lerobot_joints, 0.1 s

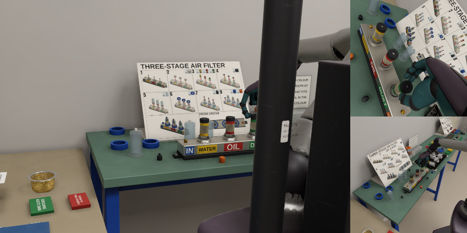R joints 83 42 70 83 -10 58 -56, 512 -238 121, -1 -1 -100, 84 54 -1, 33, tips 16 23 124, 24 71 125, 7 71 126, -10 41 66, -21 39 60. Torso joints 584. Base. Camera -508 520 409, 88 -41 -23, -41 -91 2
{"j1.pos": 83.3, "j2.pos": 42.0, "j3.pos": 70.3, "j4.pos": 83.4, "j5.pos": -10.3, "j6.pos": 58.1, "j7.pos": -55.8, "grip.pos": 35, "thumb_x.pos": 15.6, "thumb_y.pos": 22.6, "thumb_z.pos": 124.1, "index_x.pos": 24.0, "index_y.pos": 71.0, "index_z.pos": 125.0, "middle_x.pos": 6.6, "middle_y.pos": 71.0, "middle_z.pos": 125.5, "ring_x.pos": -9.6, "ring_y.pos": 40.5, "ring_z.pos": 65.5, "little_x.pos": -21.3, "little_y.pos": 38.7, "little_z.pos": 59.6, "t1.pos": 584.2, "forward.pos": 0.0, "left.pos": 0.0, "turn_left.pos": 0.0}

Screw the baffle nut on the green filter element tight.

{"j1.pos": 73.1, "j2.pos": 55.2, "j3.pos": 73.5, "j4.pos": 65.3, "j5.pos": -15.5, "j6.pos": 86.4, "j7.pos": -82.9, "grip.pos": 35, "thumb_x.pos": 15.5, "thumb_y.pos": 22.7, "thumb_z.pos": 124.1, "index_x.pos": 23.9, "index_y.pos": 71.0, "index_z.pos": 125.0, "middle_x.pos": 6.6, "middle_y.pos": 70.9, "middle_z.pos": 125.5, "ring_x.pos": -9.7, "ring_y.pos": 40.7, "ring_z.pos": 64.9, "little_x.pos": -20.7, "little_y.pos": 38.7, "little_z.pos": 59.2, "t1.pos": 584.2, "forward.pos": 0.1, "left.pos": -0.2, "turn_left.pos": 0.0}
